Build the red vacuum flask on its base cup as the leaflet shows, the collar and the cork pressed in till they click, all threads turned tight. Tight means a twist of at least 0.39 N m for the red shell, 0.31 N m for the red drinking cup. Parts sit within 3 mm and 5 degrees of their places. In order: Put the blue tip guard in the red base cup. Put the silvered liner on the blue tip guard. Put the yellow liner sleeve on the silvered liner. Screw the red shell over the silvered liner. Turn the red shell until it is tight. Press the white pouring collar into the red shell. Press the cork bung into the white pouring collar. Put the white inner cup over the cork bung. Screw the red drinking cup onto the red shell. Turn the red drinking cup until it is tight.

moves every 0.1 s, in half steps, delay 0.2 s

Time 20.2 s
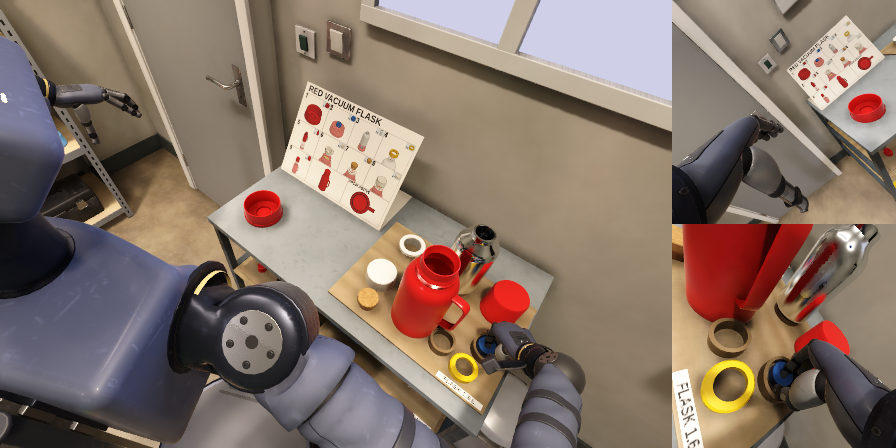C551 R600697319500600500504500600001t515536624i516560625m507545563r490543556l478542551e551621241 L371633433519597517428526435096t515512623i521394624m504394625r487393622l472396602e314633350

R500444500m500499504r500499503l501499503
R500420500i500497500l501499502
R500400500
R500392500t500502500m500500501r500499501e495478486
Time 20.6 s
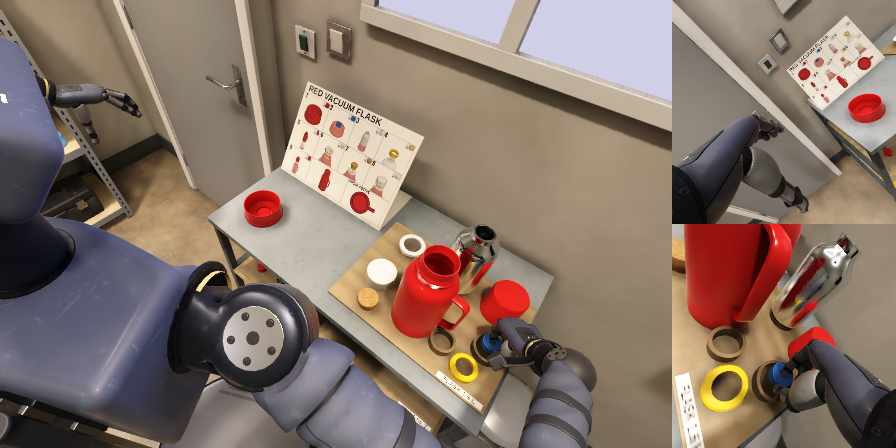C551 R600687319500600500504500600002t516536623i516561625m507544566r490542559l479541554e550616238 L371633433519597517428526435096t515512623i521394624m504394625r487393622l472396602e314633350

R499390502t500503500i501496499
R499390502t500504499
R497390500t500506498i501495498m500501499r500501499l500500499
R495390504i500494498m500501498r500501498l500501499e504484501
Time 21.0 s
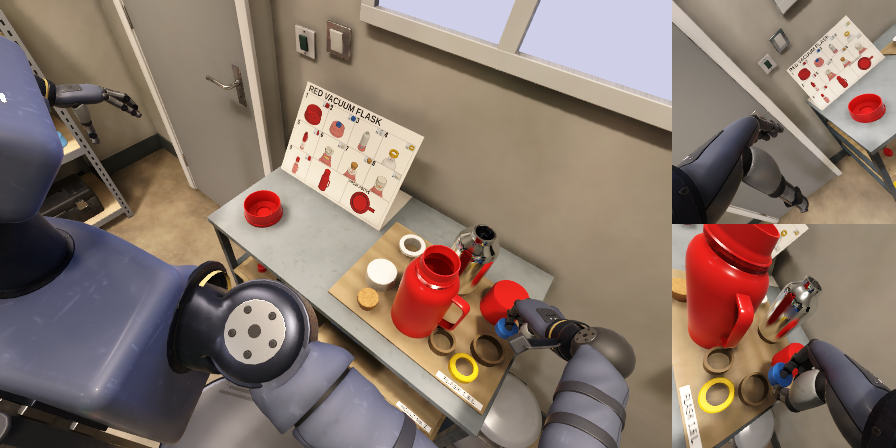C551 R600667319500600500504500600002t516535624i516560625m507544567r490541560l479540554e550613236 L371633433519597517428526435096t515512623i521394624m504394625r487393622l472396602e314633350

R488392509t501506498i501493498m500501498r500501498l500501498e510484507
R481394516m500500497r500501498e513486512
R469398524r500501498l500501498
R455408534m500500498
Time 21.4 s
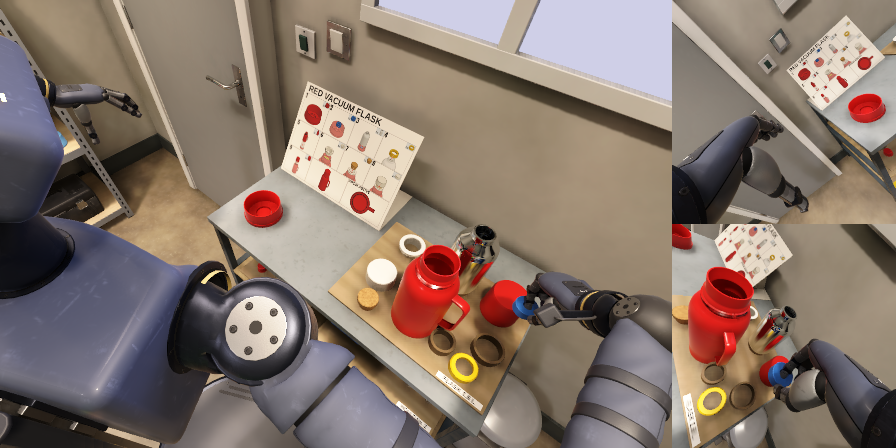C551 R599643319500600500505500600001t516536623i516560625m507545566r490542558l478541553e551608236 L371633433519597517428526435096t515512623i521394624m504394625r487393622l472396602e314633350

R439424544
R428446553
R417466560
R412488564e518494526
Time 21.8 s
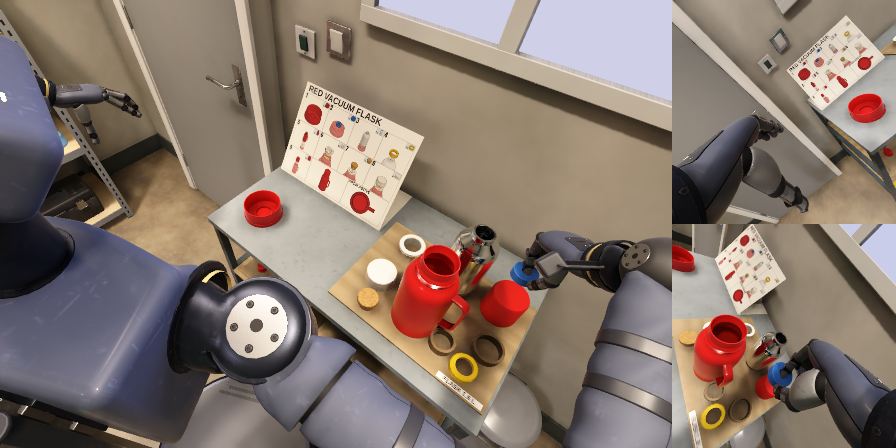C551 R587622328500600500504500600001t516536623i516560625m507545563r490543556l478542551e555604240 L371633433519597517428526435096t515512623i521394624m504394625r487393622l472396602e314633350

R412504564t500505499i500495499
R412518564t500502499i500497499m500500501r500500501l501499501
R413528562t500502500i500498499m500500503r500499502l501499502
R414532561m500499504r500499503l501499503
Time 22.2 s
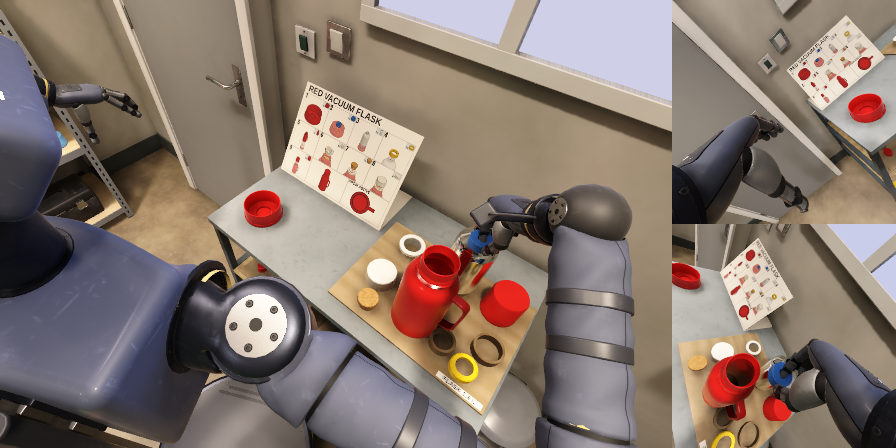C551 R571619340500600500504500600001t516536624i516560625m507545563r490543556l478542551e558602244 L371633433519597517428526435096t515512623i521394624m504394625r487393622l472396602e314633349

R421532558
R452520537
R483508512
hold
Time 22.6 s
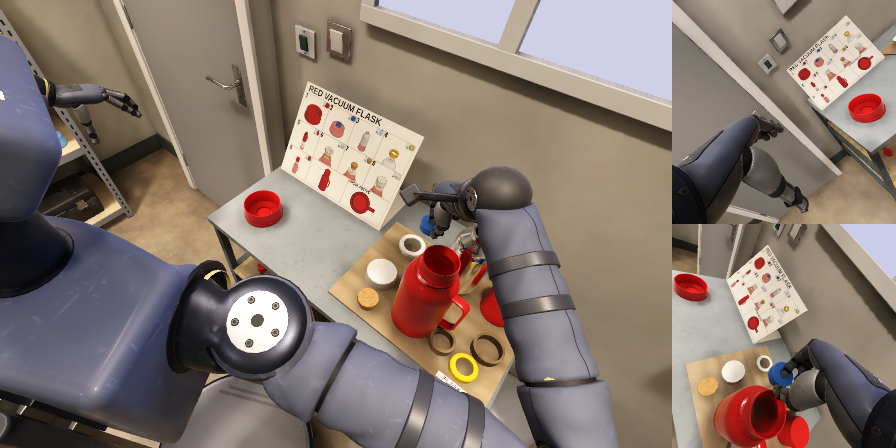C551 R553626353500600500504500600002t516536624i516561625m507544566r490542559l479541554e562598252 L371633433519597517428526435096t515512623i521394624m504394625r487393622l472396602e314633349

hold
hold
hold
hold
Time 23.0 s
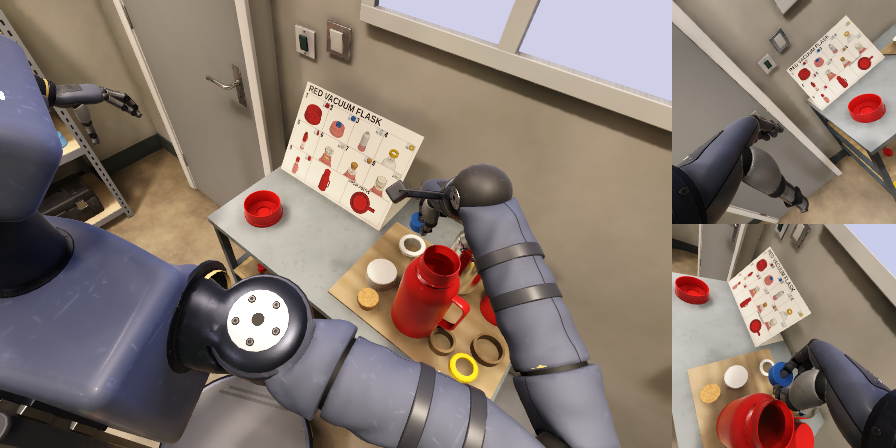C551 R550627354500600500504500600002t516536624i516561625m507544567r490542560l479541554e563598254 L371633433519597517428526435096t515512623i521394624m504394625r487393622l472396602e314633349

R502498501
R502498501
hold
hold
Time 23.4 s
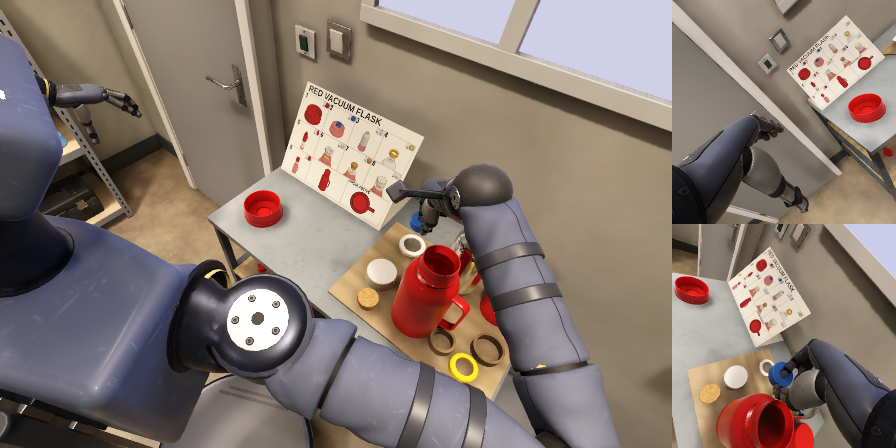C551 R551627354500600500504500600002t516536624i516561625m507544567r490542560l479541554e563598254 L371633433519597517428526435096t515512623i521394624m504394625r487393622l472396602e314633349

R469516532
R437532560
R424538575
R426536579t501504499i501496499m499500501
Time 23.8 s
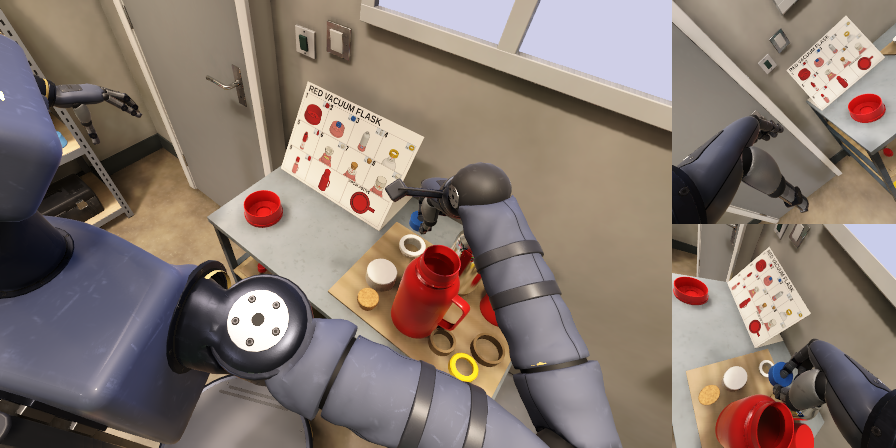C551 R548628357500600500505500600002t516536624i516561625m507544567r490542560l479541554e564597256 L371632433519597517428526435096t515512623i521394624m504394625r487393622l472396602e314633349

R422534574t501505499i501495499
R418534566t501506498m500501499r500500499l500500499
R414534558i501493498m500501498e503496612
R410534553t501507498i501492498m500501497r499501498l500501498e495496614
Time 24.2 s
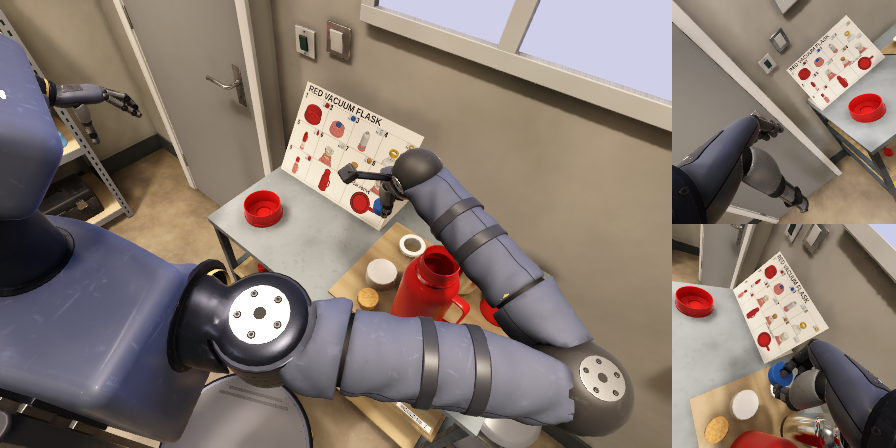C551 R532636373500600499504501600001t516536624i516561625m506543567r490542560l479541554e570595278 L371633433519597517428526435096t515512623i521394624m504394625r487393622l472396602e314633349

R407534550r499501498e488500616
R405534546t500504499i500495499e477502618
R405536546t500502499i500497499m500500501r500499500l500499501
R410536550m500499502r500499502
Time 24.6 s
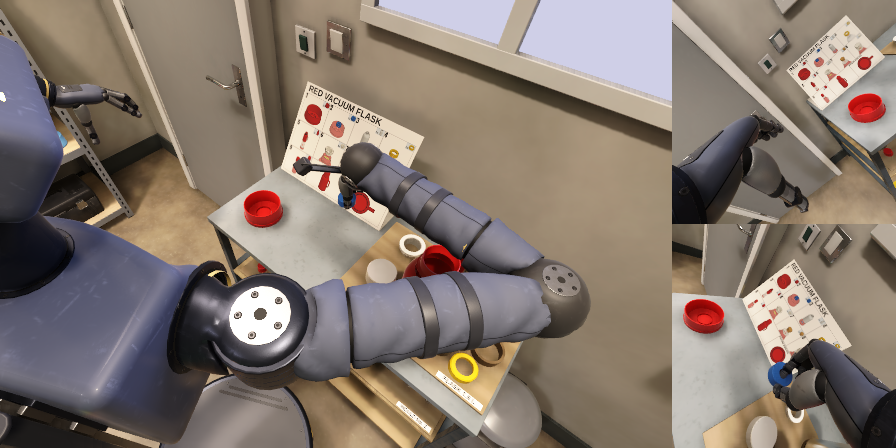C551 R513643385500600500504500600001t516537624i516560625m506545564r490543558l478542552e570594303 L371633433519597517428526435096t515512623i521394624m504394625r487393622l472396602e314633349

R412536554i500497499m500499503l501499502
R414534558r500500502
R414534561e433516600
R414536561t501505499i501496499
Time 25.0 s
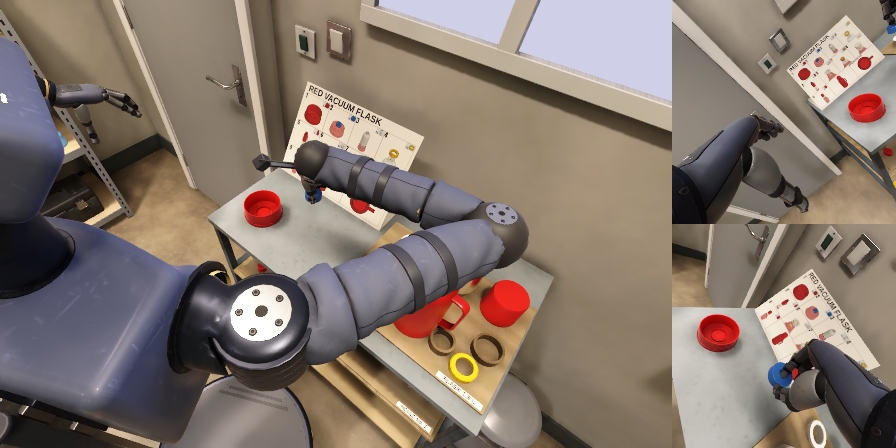C551 R493651396500600499504501600001t516536624i516560625m506544566r490542559l478540553e561597328 L371633433519597517428526435096t515512623i521394624m504394625r487393622l472396602e314633350

R414536561i501495499m500500499r500500499
R417536560t501506498i501494498r500500498l500500499
R421542558t501507498i501493498m500501498l500501498e419526564
R425552554m500501498r500501498e423532552
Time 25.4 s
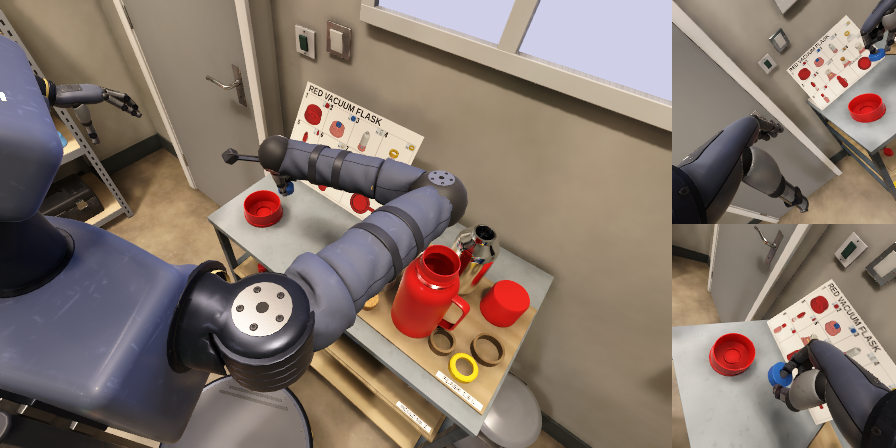C551 R474659409500600499504501600001t516536624i516560625m506544567r490542560l479540554e546601348 L371633433519597517428526435096t515512623i521394624m504394625r487393622l472396602e314633350

R439566544m500501498r500501498l500501498e430538540
R455576534m500500498r500501498e444544525
R476576519e460542513
R491568508
